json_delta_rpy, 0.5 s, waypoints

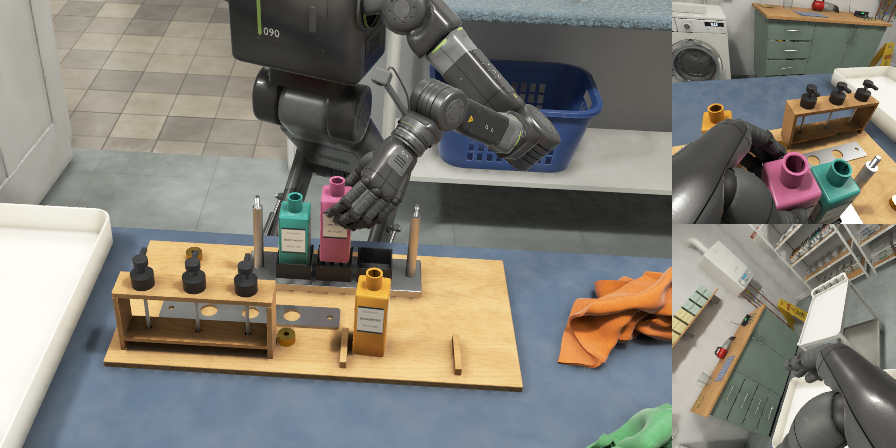R 497 -187 537, 83 53 -18, 50 -85 -17, 96, tips 15 -12 123, 21 106 124, 4 106 125, -13 107 122, -28 104 102. L 472 273 165, 21 -65 -73, -96 -30 0, 42, tips 15 -17 124, 21 -74 125, 5 -74 125, -12 -74 121, -28 -70 109. Base. Camera 1506 694 933, -75 -31 -59, -40 92 3

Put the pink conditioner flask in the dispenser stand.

{"right": {"position": {"x": 0.0, "y": 0.0, "z": -0.1}}, "left": {"position": {"x": -0.1, "y": 0.5, "z": -31.2}, "rotation": {"roll": -0.3, "pitch": 0.0, "yaw": 0.5}, "grip": 0.28, "thumb": {"thumb_x": 2.0, "thumb_y": -27.0, "thumb_z": -6.0}, "index": {"index_x": -0.4, "index_y": 16.2, "index_z": -3.5}, "middle": {"middle_x": 0.3, "middle_y": 8.3, "middle_z": -2.1}, "ring": {"ring_x": -0.6, "ring_y": 2.1, "ring_z": 0.0}, "little": {"little_x": 0.1, "little_y": 0.1, "little_z": 0.0}}, "base": {"forward": 0.1, "left": 0.0, "turn_left": 0.0}}
